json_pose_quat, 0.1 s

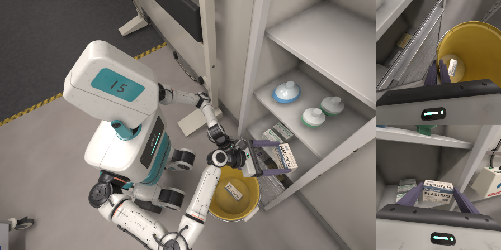R 636 67 816, 86 36 -35, 39 -92 0, 98. L 502 85 567, 51 -23 -83, -19 -97 15, 9. Camera 479 -263 1549, -27 46 -85, 95 27 -16
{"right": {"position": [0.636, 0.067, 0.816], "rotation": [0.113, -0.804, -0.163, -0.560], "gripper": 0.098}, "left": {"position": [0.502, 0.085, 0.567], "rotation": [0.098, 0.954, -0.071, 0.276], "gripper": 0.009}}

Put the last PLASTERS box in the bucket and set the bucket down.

{"right": {"position": [0.596, 0.034, 0.810], "rotation": [0.105, -0.826, -0.168, -0.528], "gripper": 0.097}, "left": {"position": [0.502, 0.085, 0.569], "rotation": [0.106, 0.953, -0.068, 0.277], "gripper": 0.000}}
